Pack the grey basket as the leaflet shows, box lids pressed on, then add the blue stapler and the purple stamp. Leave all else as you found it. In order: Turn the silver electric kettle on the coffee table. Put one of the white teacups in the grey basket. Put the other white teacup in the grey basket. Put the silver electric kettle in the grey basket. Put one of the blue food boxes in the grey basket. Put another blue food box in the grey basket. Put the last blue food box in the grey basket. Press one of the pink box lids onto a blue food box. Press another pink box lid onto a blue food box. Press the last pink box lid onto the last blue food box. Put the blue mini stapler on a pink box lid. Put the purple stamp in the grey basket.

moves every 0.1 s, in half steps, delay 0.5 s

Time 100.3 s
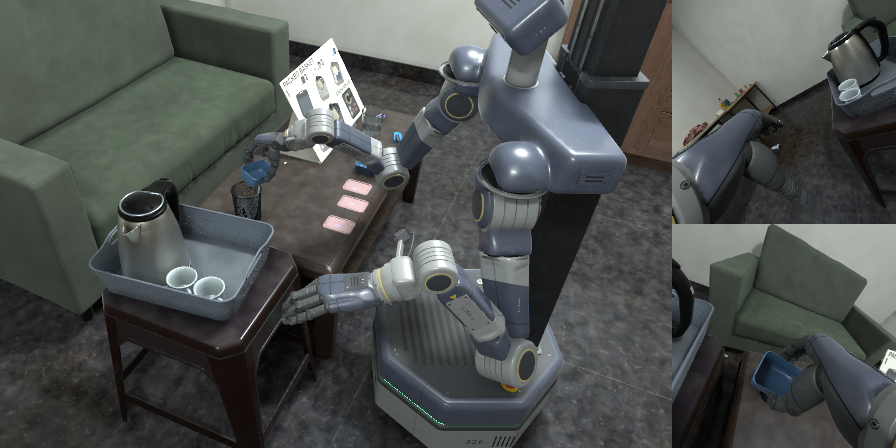C540 R459715550470595494424480562052t515513625i524580625m506580625r489543556l478542551e545721571 L502698416459591499591541501096t515512623i521394624m504394625r487393622l472396602e593724414

R452502410499478486500
R453506417499484490500
R460512433500490496500
R470518455501496498500
R482518478
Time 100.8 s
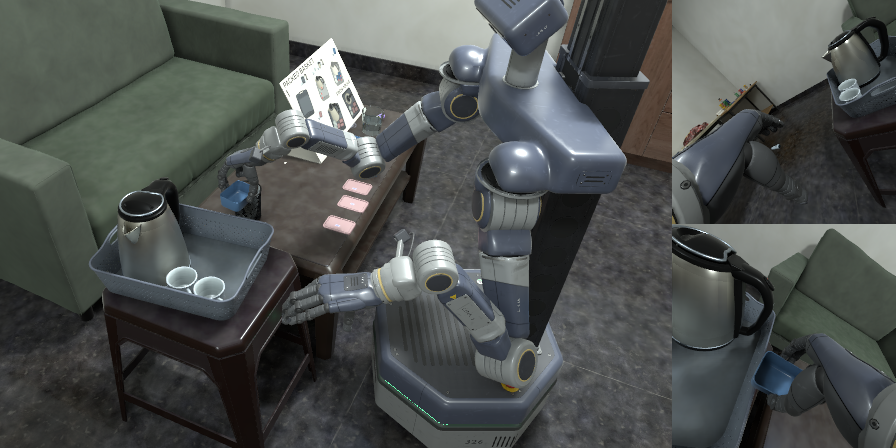C540 R448714523489599489409494541052t515513625i524580625m506580625r489543556l478542551e528707562 L502698416459591499591541501096t515512623i521394624m504394625r487393622l472396602e593724414

R492508493
hold
hold
hold
hold
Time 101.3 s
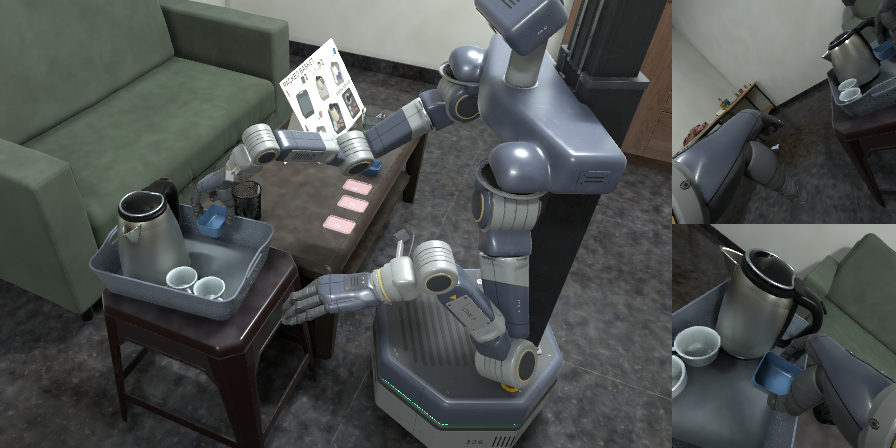C540 R439718507496599489405500533052t515513625i524580625m506580625r489543556l478542551e521698551 L502698416459591500591541501096t515512623i521394624m504394625r487393622l472396602e593724414

R501522503498498499500
R502546501
R503564502
R503570502
R502564501e514520508
R502550501
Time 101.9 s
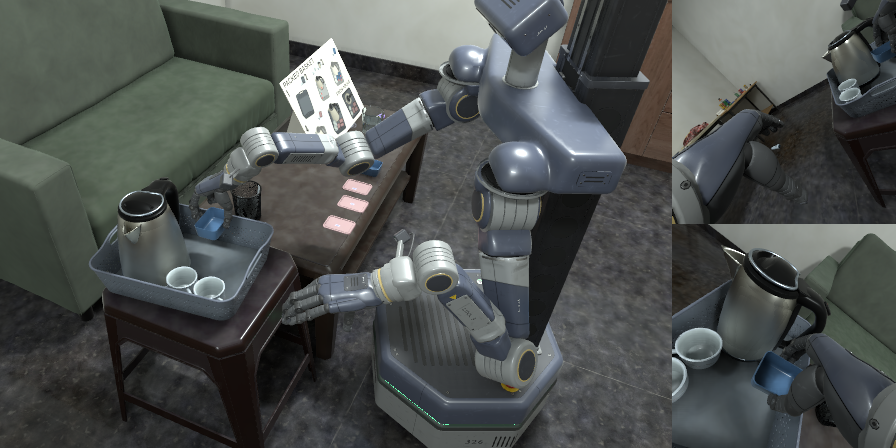C540 R438718506496599489405499532052t515513625i524580625m506580625r489543556l478542551e522699551 L502698416459591500591541501096t515512623i521394624m504394625r487393622l472396602e593724414

R501534503
R502526501
R502514501
hold
hold
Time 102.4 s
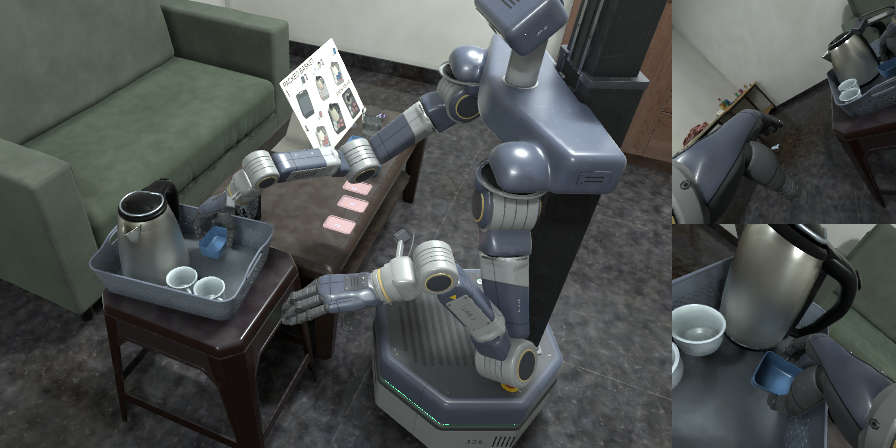C540 R438736507496599488405500532052t515513625i524580625m506580625r489543556l478542551e526705552 L502698416459591500591541501096t515512623i521394624m504394625r487393622l472396602e593724414

R502502501t501509499i500496500m500495499
Rt500503500i500499500m500498500
Rt500499500i500501500m500501500
Rt500498500i500502500m500502500
Rt500497500i500503500m500504500
Rt500496500i500504500m500504500
Rm500504500r500499502l500499501
Rr500499504l500499502
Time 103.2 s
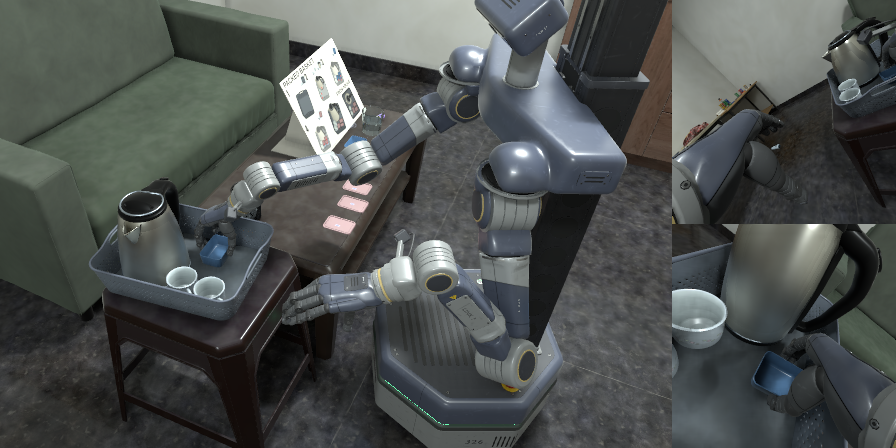C540 R438740507496599488405500532054t515512625i524581625m506580625r489543556l478542551e527706552 L502698416459591500591541501096t515512623i521394624m504394625r487393622l472396602e593724414

Rr500498508l501498506
Rl501499503
Rr500500504l501498505
Rr500500502
Rr500500502
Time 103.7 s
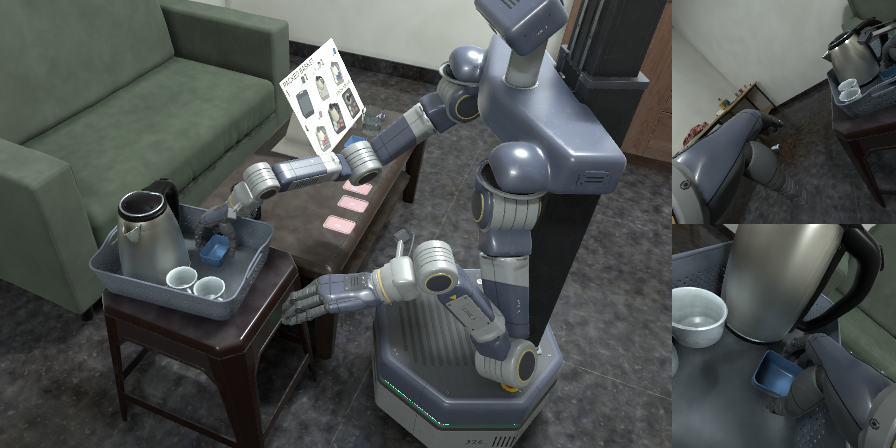C540 R438741507496599488405500532063t515508625i524585625m506586625r490542557l478541552e527706552 L502698416459591500591541501096t515512623i521394624m504394625r487393622l472396602e593724414

R502494501t500496500i500505500m500504500l500500502
R501472503t500487500i500513500m500512500
R503446506t500486500i500514500m500514500r500500501
R509424517501498503500i500510500l501500501
R518418533502500504500
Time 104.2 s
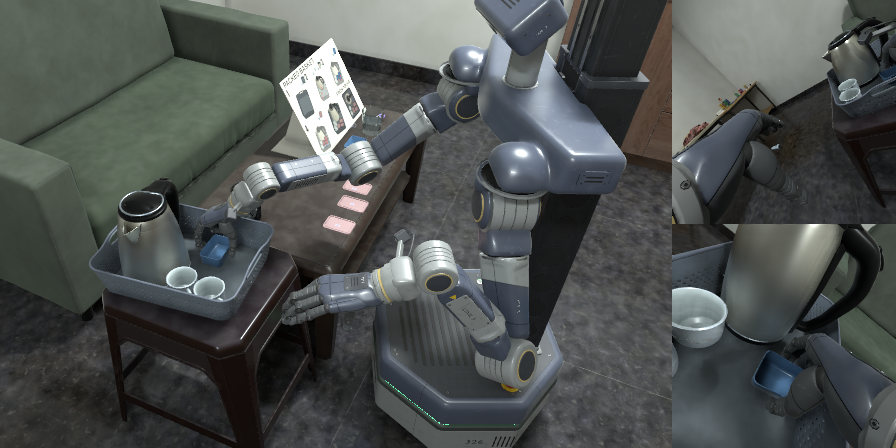C540 R438741507496599488405500532063t515508625i524585625m506586625r490540565l478539558e527706552 L502698416459591500591541501096t515512623i521394624m504394625r487393622l472396602e593724414

R528434560502502508500t500499500
R534458584502502513500
R535478599504502516500e543542566
R531486603505502519500
R522492605505502519500
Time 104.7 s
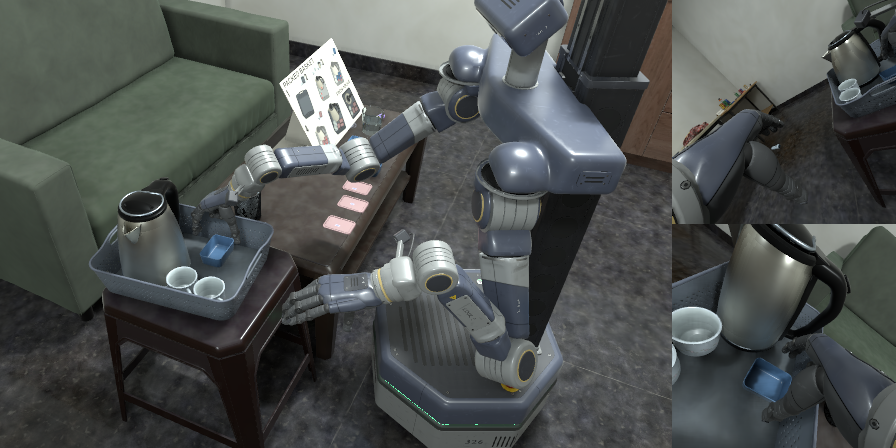C540 R440725511495599489405498532092t515493625i524601625m506600625r490540566l479539560e525704555 L502698416459591500591541501096t515512623i521394624m504394625r487393622l472396602e593724414

R518498605504502521500
R517500607504504521500
R515502606505504519500
R515504606506502517500e564530525
R518506605505502515500e561524522
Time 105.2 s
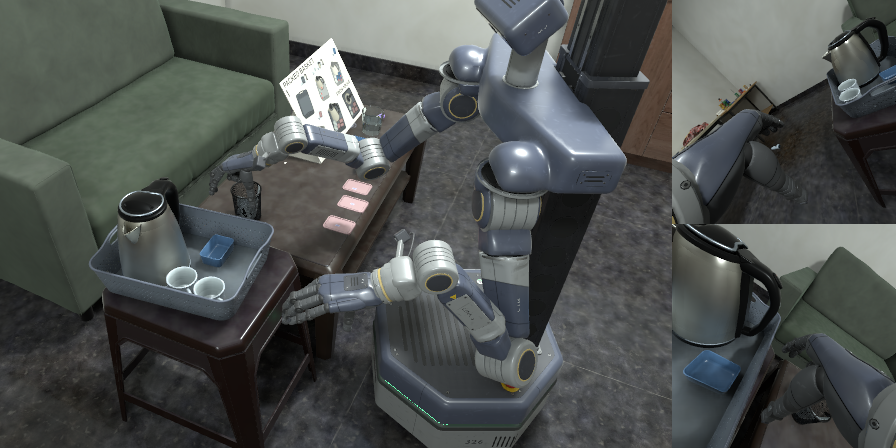C540 R448718537478597493407482533093t515493625i524601625m506600625r490540566l479539560e538715571 L502698416459591500591541501096t515512623i521394624m504394625r487393622l472396602e593724415

R522508603506502510500
R524508602507504504500
R533510600507504500500
R543512594508504498500
R553514588509504496500
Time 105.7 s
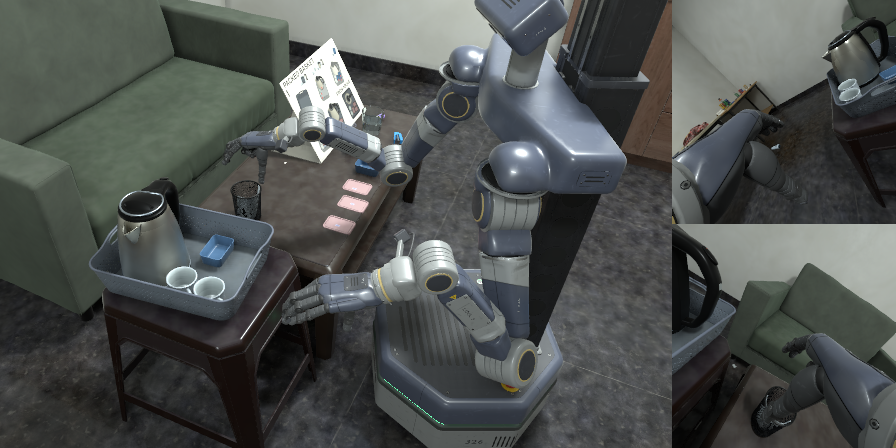C540 R451719567461592498413464534093t515493625i524601625m506600625r490540566l479539560e557725578 L502698416459591500591541501096t515512623i521394624m504394625r487393622l472396602e593724414

R564516581510504494500
R575516571510504494500
R581518563508504493500
R587518553509504492500
R591518546510504487500
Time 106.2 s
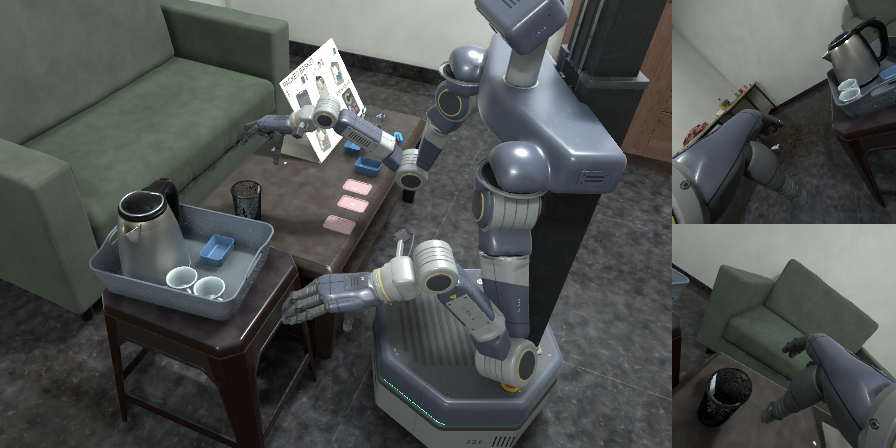C540 R462722594461592506414461534093t515493625i524601625m506600625r490540566l479539560e569729579 L502698416459591500591541501096t515512623i521394624m504394625r487393622l472396602e593724414

R593520540510504483500
R595522536510506478500
R594524533510506475500
R594524533508506474500
R594528533507506472500
